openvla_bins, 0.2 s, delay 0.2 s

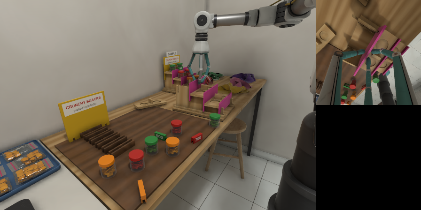R 218 -127 892, 3 93 37, 80 20 -57, 23, tips 0 -18 200, 15 9 199, -16 9 199. Base. Camera 370, -6 -93 -36

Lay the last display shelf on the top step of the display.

117 112 124 129 116 124 51 128 122 128 134 131 129 123 131 129 128 128 128
